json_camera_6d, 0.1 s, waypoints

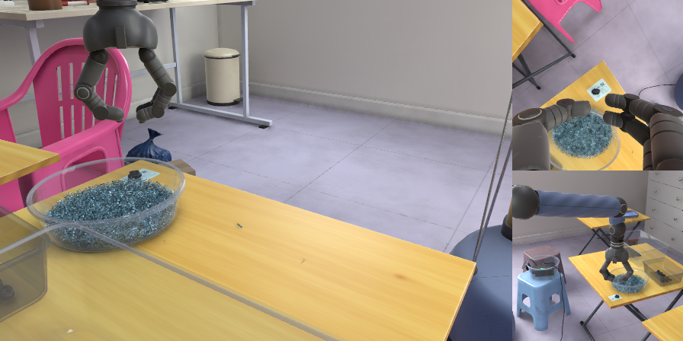R -211 -87 752, 0 92 39, 96 -11 25, 19, tips 0 -22 158, 15 20 160, -15 20 160. Camera 877, -1 -91 -40
{"arm": {"position": [-0.211, -0.087, 0.752], "rotation": [-0.270, -0.379, 0.885, 0.963, -0.109, 0.247], "gripper": 0.019, "thumb": [0.000, -0.022, 0.158], "index": [0.015, 0.020, 0.160], "middle": [-0.015, 0.020, 0.160]}}

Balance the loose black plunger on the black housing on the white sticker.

{"arm": {"position": [-0.211, -0.120, 0.748], "rotation": [-0.273, -0.388, 0.880, 0.962, -0.122, 0.245], "gripper": 0.019, "thumb": [0.000, -0.022, 0.159], "index": [0.015, 0.020, 0.160], "middle": [-0.015, 0.020, 0.160]}}
